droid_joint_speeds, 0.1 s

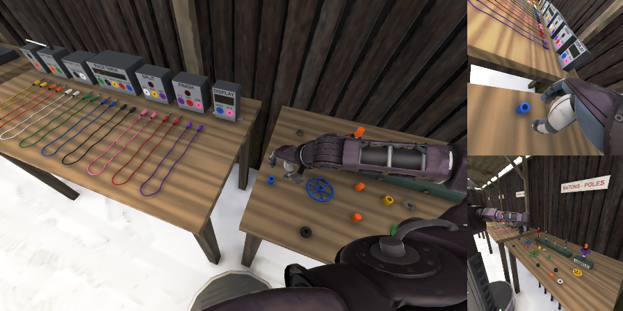R joints 39 87 -64 132 42 -44 48, 385 -270 65, 1 0 -100, 97 26 1, 39, tips 13 13 105, 20 65 106, 6 65 105, -8 34 55, -18 34 49. Torso joints 692. Base. Camera 121 -28 557, 58 -20 -79, -33 -95 0

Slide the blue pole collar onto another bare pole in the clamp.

[-0.08, -0.22, -0.04, 0.02, -0.30, -0.16, 0.20, 0.51, 0.000, 0.000, 0.000, 0.000, 0.000, 0.000, 0.000, 0.000, 0.000, 0.000, 0.000, 0.000, 0.000, 0.000, 0.000, 0.000, 0.000, 0.000, 0.00]
